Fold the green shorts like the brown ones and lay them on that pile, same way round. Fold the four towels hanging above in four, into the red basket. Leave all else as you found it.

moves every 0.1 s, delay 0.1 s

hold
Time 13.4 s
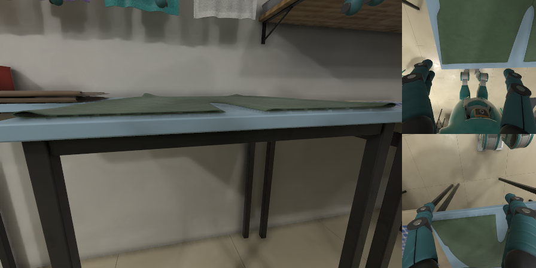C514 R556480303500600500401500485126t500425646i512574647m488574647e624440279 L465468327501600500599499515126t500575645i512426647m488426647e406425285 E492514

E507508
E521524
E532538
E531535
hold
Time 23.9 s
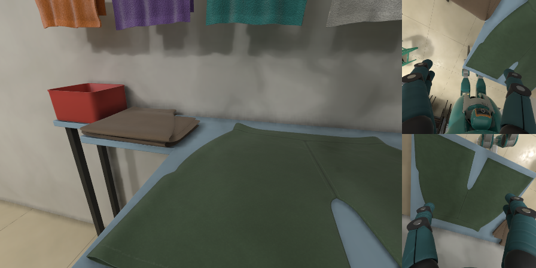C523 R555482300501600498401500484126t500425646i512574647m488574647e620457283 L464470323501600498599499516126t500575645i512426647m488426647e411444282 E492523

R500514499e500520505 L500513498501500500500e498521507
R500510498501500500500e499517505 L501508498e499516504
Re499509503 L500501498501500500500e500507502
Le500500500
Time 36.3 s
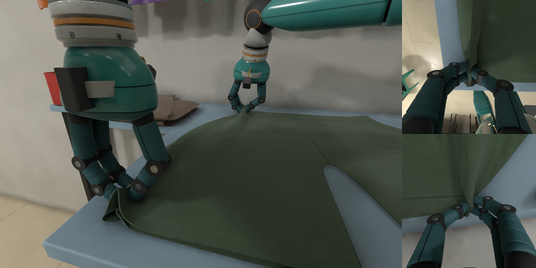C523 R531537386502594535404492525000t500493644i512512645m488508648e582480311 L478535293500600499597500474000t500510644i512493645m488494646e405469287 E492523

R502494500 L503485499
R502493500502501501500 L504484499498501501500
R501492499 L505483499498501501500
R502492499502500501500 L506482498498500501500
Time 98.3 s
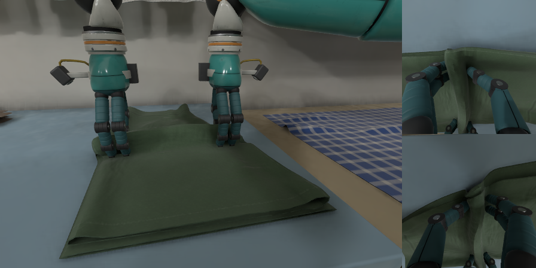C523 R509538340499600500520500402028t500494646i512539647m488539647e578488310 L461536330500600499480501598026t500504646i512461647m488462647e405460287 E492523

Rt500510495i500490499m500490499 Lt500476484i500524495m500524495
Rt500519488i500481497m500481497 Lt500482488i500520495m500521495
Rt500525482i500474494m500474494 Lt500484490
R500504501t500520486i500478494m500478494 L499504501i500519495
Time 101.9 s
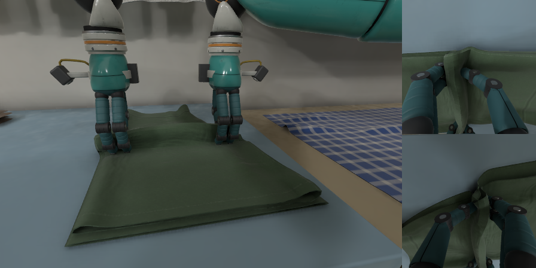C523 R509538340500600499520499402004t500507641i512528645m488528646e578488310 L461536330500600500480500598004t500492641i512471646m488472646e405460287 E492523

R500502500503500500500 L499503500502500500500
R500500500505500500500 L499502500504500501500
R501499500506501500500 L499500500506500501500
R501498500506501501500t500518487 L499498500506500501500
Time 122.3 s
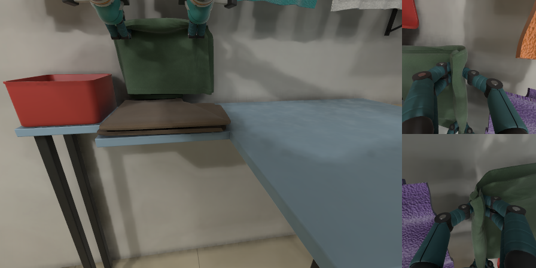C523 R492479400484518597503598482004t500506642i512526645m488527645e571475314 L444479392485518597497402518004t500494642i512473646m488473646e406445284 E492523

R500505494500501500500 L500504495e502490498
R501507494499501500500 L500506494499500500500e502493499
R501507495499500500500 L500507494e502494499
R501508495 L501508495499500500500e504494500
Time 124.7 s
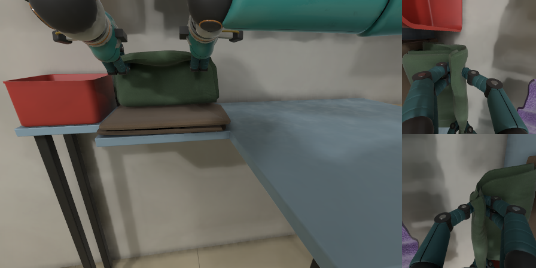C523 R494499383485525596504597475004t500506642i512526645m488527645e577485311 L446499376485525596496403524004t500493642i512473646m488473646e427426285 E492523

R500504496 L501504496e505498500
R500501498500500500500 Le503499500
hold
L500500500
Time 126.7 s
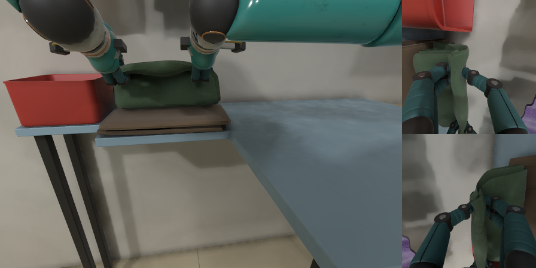C523 R495505378485529594505596471004t500506642i512526645m488527645e578487310 L447505371485529595496404528004t500493642i512473646m488473646e424429286 E492523

R501504496 L501504496499500499500
R501503497499501500500 L501504496499500499500
R500504496498500500500 L500504496499500500500e495503500
R500505496 L500504496499500500500e493504500
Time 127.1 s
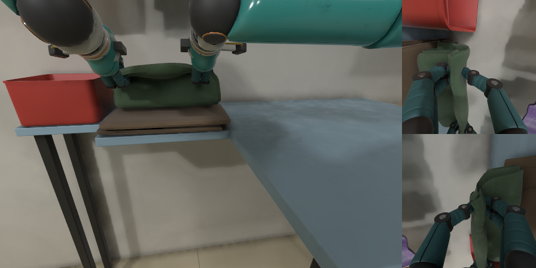C523 R495507377486531594504595469004t500506642i512526645m488527645e578488310 L448507369486530594495405530003t500493642i512473646m488473646e422430286 E492523

R501504497499500500500 L500504496499500500500
R501504497 L501504496499500500500
R500505496499500500500 L501504496499500500500
R500504496 L501504497499500500500e494504500
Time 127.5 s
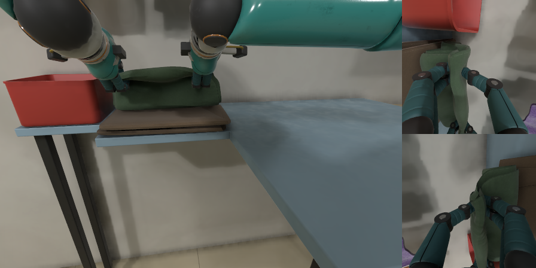C523 R496509375485532593505595468004t500506642i512526645m488527645e579489310 L448509367485532594495405532003t500493642i512473646m488473646e421431286 E492523

R500504496499500500500 L500504497499500500500
R501504496 L500504496499500499500
R501504496499500499500 L501503496499500499500
R501504497 L500504496499500500500e495504500
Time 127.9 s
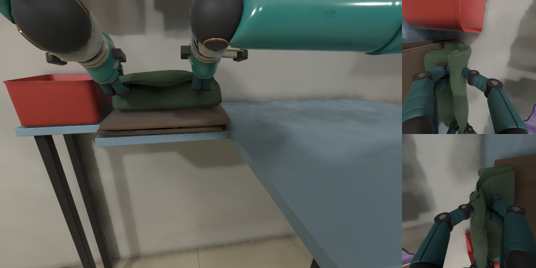C523 R496511373485534593505594467004t500506642i512526645m488527645e579490309 L448511366486534593494406533003t500493642i512473646m488473646e419433286 E492523

R500503497498500500500 L500504496498500500500e494505500
R500504496 L500505496e495504500
R500503496499500500500 L501503497499500500500e497502500
R501505496498500500500 L500504496498500500500e497504500
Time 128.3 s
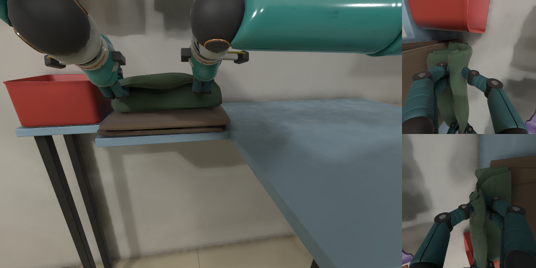C523 R496513372486536592505593464004t500506642i512526645m488527645e580490309 L449513364486536592494407535003t500493642i512473646m488473646e417435286 E492523

R500503496498500500500 L500503496e495502499
R500504496 L500505496498500500500e496504500
R500504496499500500500 L501503497
R501505496498500500500 L501504496498500499500
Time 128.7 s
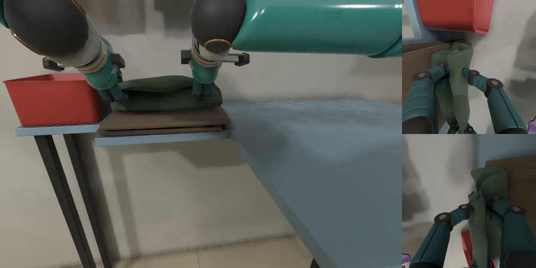C523 R496514370486538591505593462004t500506642i512526645m488527645e580491309 L449514362486538591494408538003t500493642i512473646m488473646e416436286 E492523

R501504496 L501504496
R501503497499500499500 L500504496499500500500e496504500
R500504497498500499500 L500504496499501500500e493504499
R500504496 L500504496498500500500e494503499
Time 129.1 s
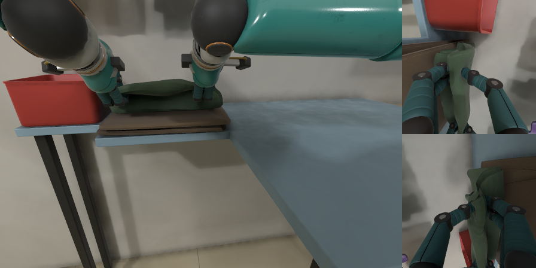C523 R497516368486540590506592460004t500506642i512526645m488527645e580491309 L449516361486540591494408540003t500493642i512473646m488473646e414437286 E492523

R500504496498500500500 L500503496498500500500e497505500
R501504496 L501504496e496505500
R501503496499500500500 L500503496499500500500e497504500
R500503496498500500500 L500504496498500499500e495503499
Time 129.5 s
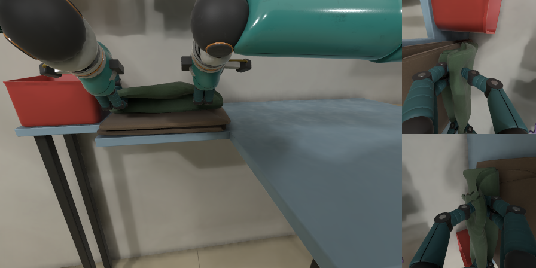C523 R497517367486542589506591458004t500506642i512526645m488527645e580491308 L449517359486542590494409541003t500493642i512473646m488473646e413438286 E492523

R500503496 L501503496498500499500e496502499
R500504496498500500500 L500505496498500500500e497505500
R501504496498500499500 L500503496498500500500e495504499
R501503496498500499500 L500503496e497500499
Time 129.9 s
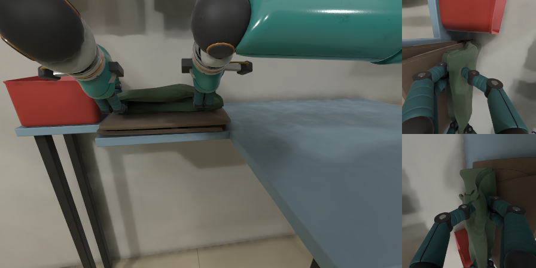C523 R497519365486545588506589456004t500506642i512526645m488527645e580492308 L450519357487544589493410544003t500493642i512473646m488473646e411440286 E492523

R500504496498500500500t500519486 L501503496498500500500e500500500
R501504496498500500500 L501504496498500500500
R501503495498500500500 L501503496498500499500
R501503495498500500500 L501503495498500499500
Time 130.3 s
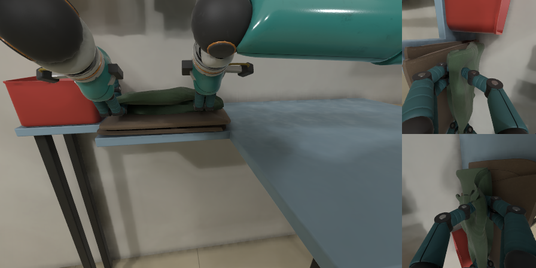C523 R497521363486548587507588453004t500506642i512526645m488527646e581492308 L450521355487547587493412547003t500493642i512473646m488473646e410440285 E492523

R500504496498501500500 L501503495498500500500
R500503497498501499500 L500503496498500500500
R500502498
hold
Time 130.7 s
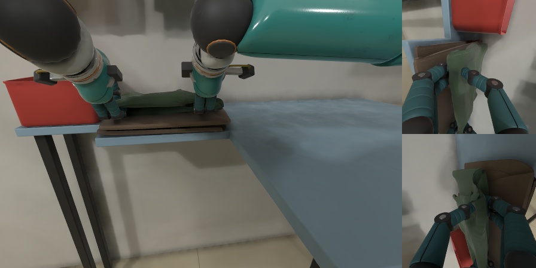C523 R498522361487550586507587450004t500506642i512526645m488527646e580493308 L450522353487550586492413549003t500493642i512473646m488473646e410440285 E492523

hold
hold
hold
R501500498 L501501498
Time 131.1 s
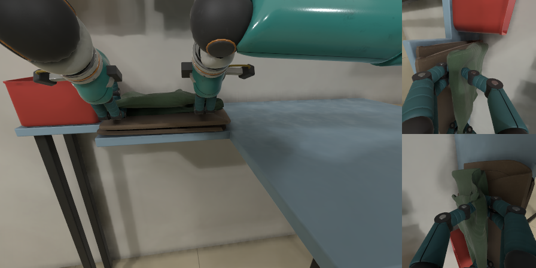C523 R498522361487550586507586450004t500506642i512526645m488527646e580493308 L450522353487550586492413549003t500493642i512473646m488473646e410440285 E492523

R503501495500499500500 L502501495
R503501494 L503501494
R503501494 L503501494499500501500e504497501
Le504497501
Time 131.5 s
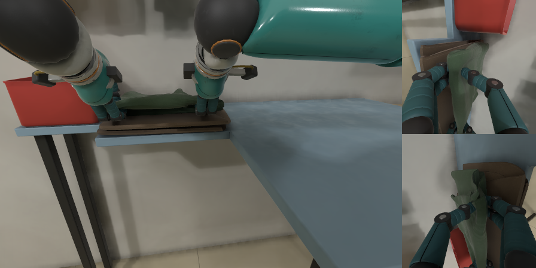C523 R499522359487550585508586450004t500506642i512526645m488527646e582493308 L451522352487550586492413549003t500493642i512473646m488473646e410441285 E492523

hold
R500500500
hold
Rt500518486 Lt500482486
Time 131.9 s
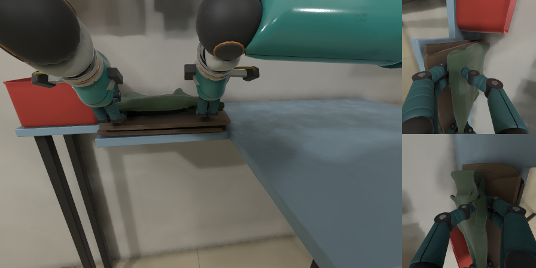C523 R499523358487550585508586450004t500506642i512526645m488527646e582493307 L451523351487550585493414550003t500493642i512473646m488473646e411440286 E492523

Rt500507494i500486497m500485497 Lt500494493i500515496m500515496
Rt500483502i500495500m500494500 Lt500518502i500506499m500505499
Rt500471504i500502501m500501501 Lt500532504i500499501m500498501
Rt500466503i500505501m500505501 Lt500530503i500495501m500495501
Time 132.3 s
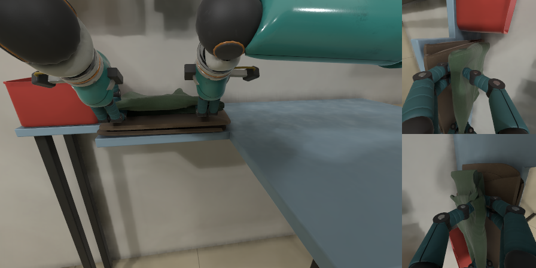C523 R499523358487550585508586450009t500498643i512524645m488524646e582493307 L451523351487550585493414550009t500503642i512476645m488476645e411440286 E492523

Rt500473501 Lt500526501
Rt500488500m500503500 Lt500511500
Rt500497500 Li500499500m500499500
Rt500502500
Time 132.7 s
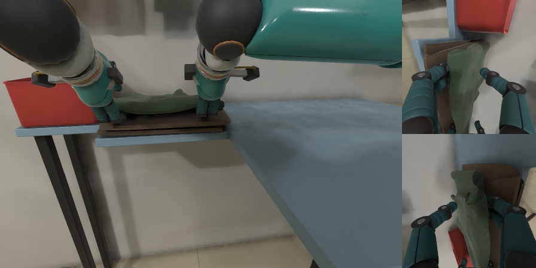C523 R499523358487550585508586450044t500468645i512529646m488529647e582493307 L451523351487550585493414550043t500531645i512471646m488471647e411440286 E492523

Lt500499500
hold
hold
hold
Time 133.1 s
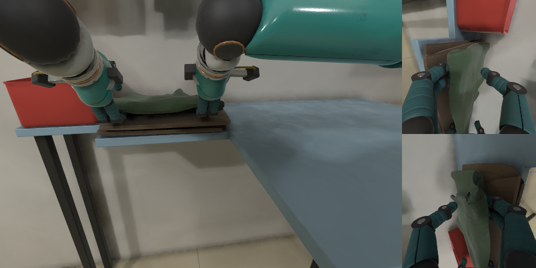C523 R499523358487550585508586450042t500470645i512529646m488529646e582493307 L451523351487550585493414550043t500531645i512471646m488471647e411440286 E492523

hold
hold
hold
hold
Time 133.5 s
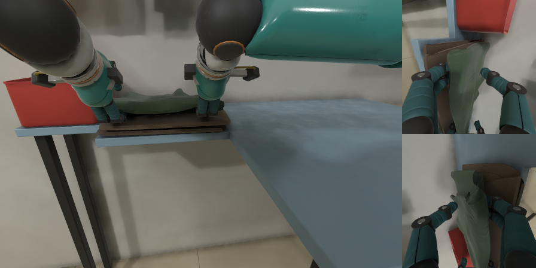C523 R499523358487550585508586450042t500470645i512529646m488529646e582493307 L451523351487550585493414550043t500530645i512471646m488471647e411440286 E492523

hold
hold
hold
R500500498 L500500498
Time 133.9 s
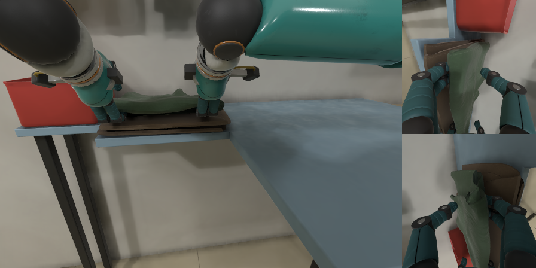C523 R499523358487550585508586450042t500470645i512529646m488529646e582493307 L451523351487550585493414550043t500530645i512471646m488471647e411440286 E492523

R500500496 L501500496
R501500494 L501500494
R501501494 L501500493
R501501494 L501500493501500500500
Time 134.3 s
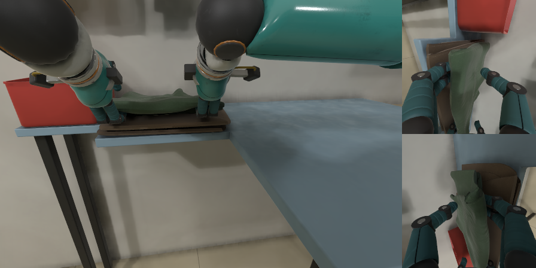C523 R499523356487550585508586450042t500470645i512529646m488529646e583494307 L452523349487550585493414550043t500530645i512471646m488471647e411440285 E492523

R501500493 L501500493
R501500492 L501501492
R501501491 L501501491500500499500e502498500
R501501491 L501500491e502499500
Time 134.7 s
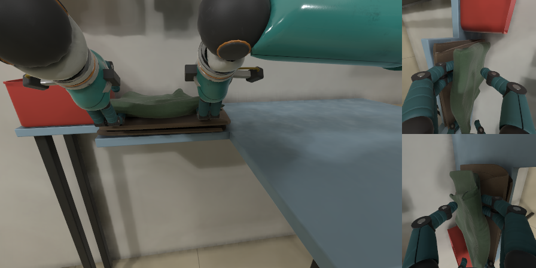C523 R500523353487550585508586450042t500470645i512529646m488529646e583494307 L452523346487550586493413549043t500530645i512471646m488471647e411440285 E492523

R501500491 L502500491e501499500
R501500490 L501500491
R501501489 L501501489499500500500
R502499490499500500500 L502499489499500500500
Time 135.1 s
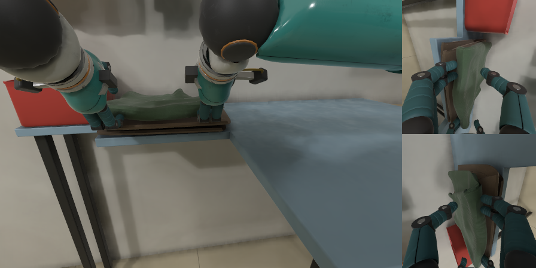C523 R500523349487550585508586450042t500470645i512529646m488529646e583495306 L453523341487550586492413549043t500530645i512471646m488471647e410440285 E492523

R501501489 L502501489
R502501489499500500500 L501501489499500500500
R501501489499500500500 L501501489498500500500
R502501490 L501500490
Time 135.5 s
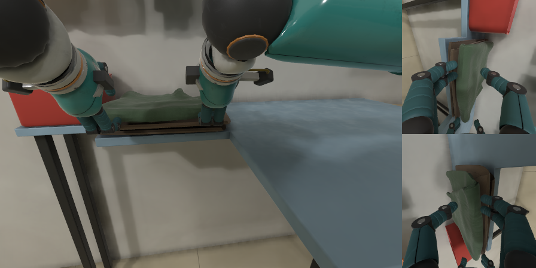C523 R501523344486552585508586449042t500470645i512529646m488529646e583496306 L453523337487551585492414551043t500530645i512471646m488471647e410440285 E492523

R501501491499500500500 L501500491499500500500e502497500
R502499492498500499500 L501500491498500500500
R502498492497500499500 L501498492497500500500
R502496492497500500500 L500496492497500499500
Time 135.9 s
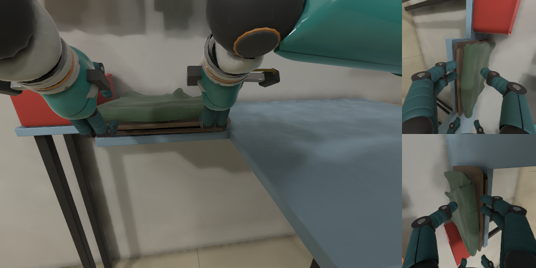C523 R502523341487553584508585448042t500470645i512529646m488529646e583496306 L454523333487553584492415553043t500530645i512471646m488471647e411439285 E492523

R502495493497500500500 L499496493497500499500
R502494493497500500500 L498495493
R503494494497500499500 L499493494498500500500
R503494495 L499493494497500500500
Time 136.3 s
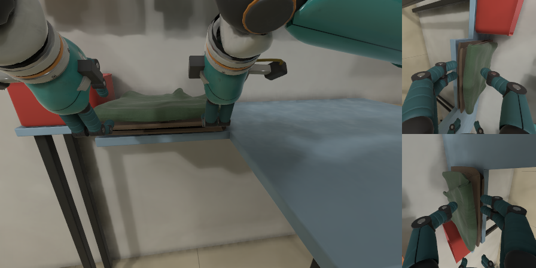C523 R503521337487557581509582443042t500470645i512529646m488529646e584495306 L454521329488557581491418556043t500530645i512471646m488471647e408436283 E492523

R502493495498500500500 L499493494
R502493496498500500500 L498493496498500500500e497490494
R503494497498500500500 L498494497498500500500e499490495
R502494497498500500500 L499495496498500500500
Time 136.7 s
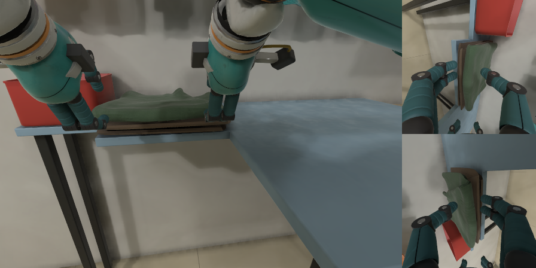C523 R504518335487560579509580441042t500470645i512529646m488529646e584493307 L453518327488560579491420559043t500530645i512471646m488471647e407432280 E492523

R502495497 L499495497
R501498498 L499497498
hold
hold
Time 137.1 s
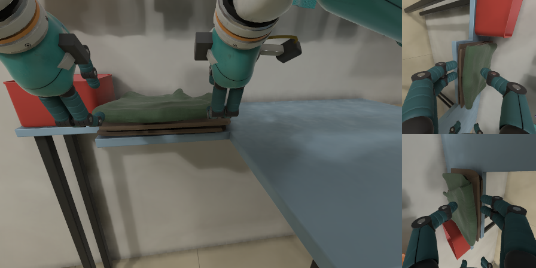C523 R505517334487561578509579440042t500470645i512529646m488529646e585493307 L453517326488561578491421560043t500530645i512471646m488471647e406431279 E492523

hold
R500497500 L500498501e491508499
R500489500e500485501 L500490501e473523495
R499480500501500500500e501474499 L499480500e465530491
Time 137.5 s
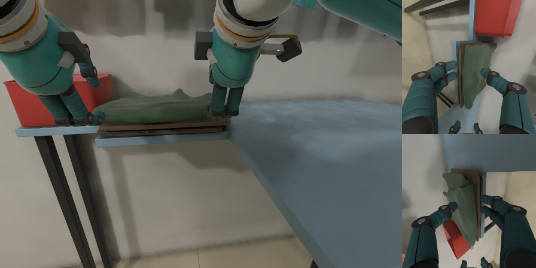C523 R505516334487561578509579440042t500470645i512529646m488529646e584490307 L453516326488561578491421560043t500530645i512471646m488471647e401436278 E492523

R499473501e501468496 L498473500501500499500e469525487
R500470500501500500500e502466495 L499470501502500499500e477519486
R500475499e502469493 L500475500e487511488
R500477500e503469491 L500476500501500500500e492505487
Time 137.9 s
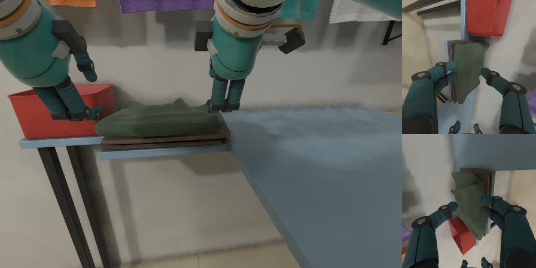C523 R505514333487559579509580441042t500470645i512529646m488529646e585486304 L453514325488560579491420559043t500530645i512471646m488471647e391453271 E492523

R500478500e503469489 L500477500e495503486
R500480500500500500500e504469488 L500480499e496503485
R500482500e504470487 L500483499e498505483
R501484499e504471485 L499485500499499500500e499509481
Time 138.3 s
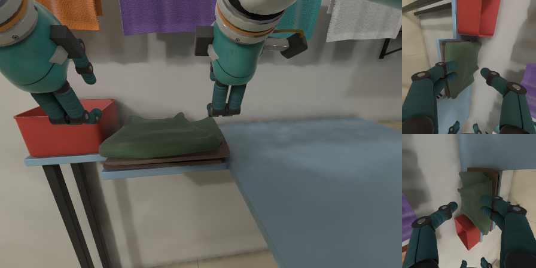C523 R505516332487559580509581442042t500470645i512529646m488529646e587485298 L453516323488559580491419558043t500530645i512471646m488471647e389467263 E492523

R500491499498500500500e503474483 L499491500e501514478
R500502500497500500500e502484486 L500502499498500499500e501523481
R500508500 L500509499498500499500e500523489
L499508500e499514497
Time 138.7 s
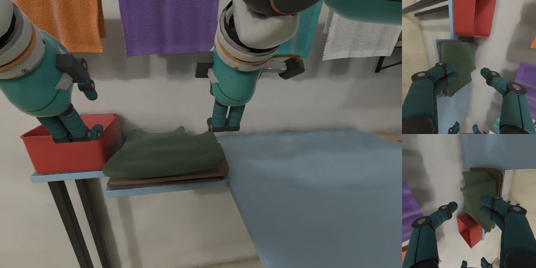C523 R505525331488561578509579440042t500470645i512529646m488529646e588488292 L453525323488561578491421560043t500530645i512471646m488471647e390485255 E492523

hold
hold
L500498499500500500500
L500499499
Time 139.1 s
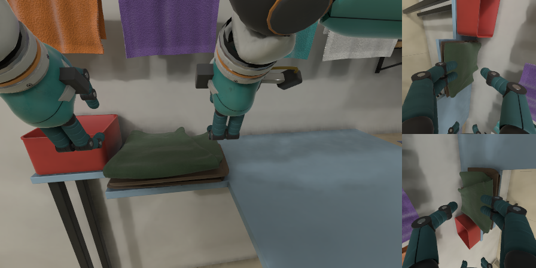C523 R505525331488561578509579439042t500470645i512529646m488529646e588488292 L453525323488561578491421560043t500530645i512471646m488471647e390485255 E492523

L501502499498502500500
L503507498496504500500
L506512496494507501500
L508517493492510501500e496506495
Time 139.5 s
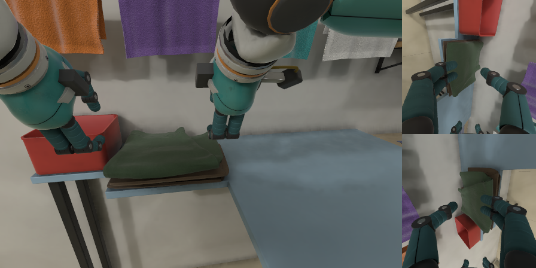C523 R505525331488561578509579439042t500470645i512529646m488529646e588488292 L454527322490564577492423563043t500530645i512471646m488471647e390485254 E492523

L510521491490513499500e495509493
L512523489488516498500e494508492
L515524486488518497500e493507491
L518522484489520495500e493507489
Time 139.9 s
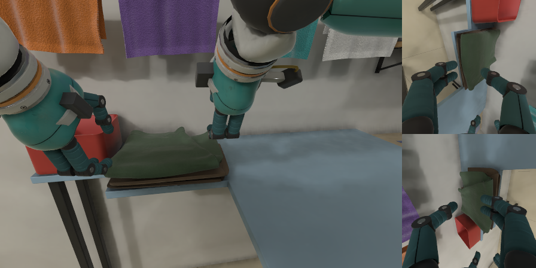C523 R505525331488561578509579439042t500470645i512529646m488529646e588488292 L459536318505575566505433574043t500530645i512471646m488471647e388488252 E492523

L520520482490521492500e492508488
L522516482492522488500e491509487
L522511483494522485500e490510485
L521503486498520483500e490509484
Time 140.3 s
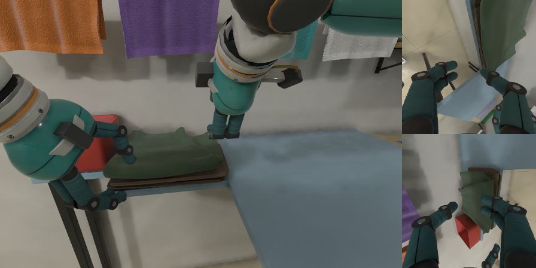C523 R505525331488561578509579439042t500470645i512529646m488529646e588488292 L470546309537581547523444579043t500530645i512471646m488471647e383493245 E492523

L519495491502517480500e491508483
L514489497506513479500e490509482
L507482506511508478500
L499479513514502478500
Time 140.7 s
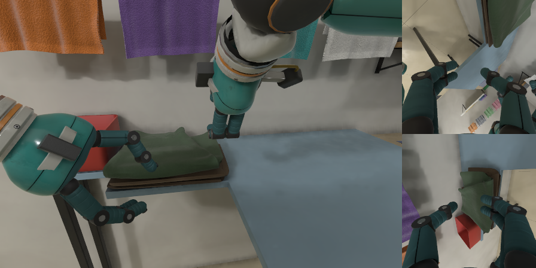C523 R505525331488561578509579440042t500470645i512529646m488529646e588488292 L477543306564566539524435572043t500530645i512471646m488471647e381496240 E492523

L488476521518496480500
L477476527520491483500e491506481
L465479531520485487500e492504482
L453483533519480491500
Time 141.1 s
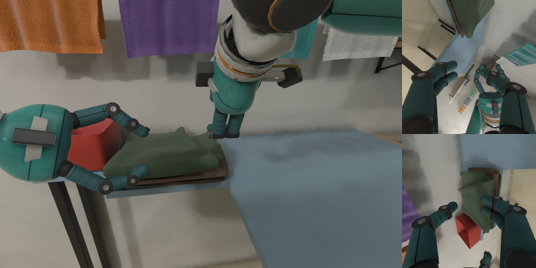C523 R505525331488561578509579439042t500470645i512529646m488529646e588488292 L471531317576529558496413549043t500530645i512471646m488471647e376500229 E492523

L444488532518477496500e494505482
L436494530516474500500e494504483
L430500525513472503500e495503484
L429504519509472506500e495502485
